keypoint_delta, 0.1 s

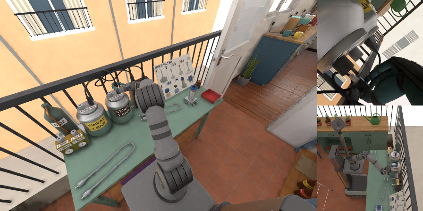R -266 446 601, -74 0 68, -68 0 -74, 12, tips 13 26 104, 18 51 105, 3 50 105. Base. Camera 1490, 0 73 68, 100 0 0

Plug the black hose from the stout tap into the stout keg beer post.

R500501499492501491508501508t501514496i500491497m500496498
